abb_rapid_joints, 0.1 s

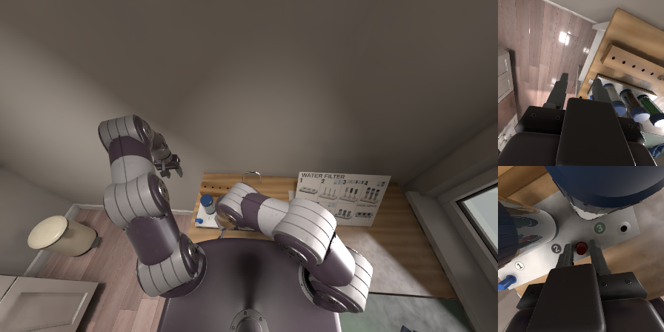R joints -60 46 58 64 -66 19 139, 300 94 61, 28 -9 -95, -26 -97 2, 34. L joints 28 42 24 78 0 36 -18, 463 402 223, 0 0 -100, 16 -99 0, 48. Torso joints 871. Base. Camera 16 8 937, 59 4 -81, 7 -100 0
T_ROB_R: MoveAbsJ [-59.9,45.8,58.0,64.4,-65.9,18.7,138.7], vmax, fine, tool0;
T_ROB_R: g_MoveTo 33.6;
T_ROB_L: MoveAbsJ [27.7,41.8,23.9,77.9,-0.1,36.1,-18.4], vmax, fine, tool0;
T_ROB_L: g_MoveTo 48.3;
Set_torso [870.7];
Set_base [0.0,0.0,0.0];

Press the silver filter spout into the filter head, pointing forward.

T_ROB_R: MoveAbsJ [-59.8,42.8,58.2,66.9,-65.3,18.6,138.0], vmax, fine, tool0;
T_ROB_L: MoveAbsJ [26.5,40.9,24.1,78.8,-0.2,36.2,-14.8], vmax, fine, tool0;
T_ROB_L: g_MoveTo 30.3;
Set_base [0.1,0.1,0.0];
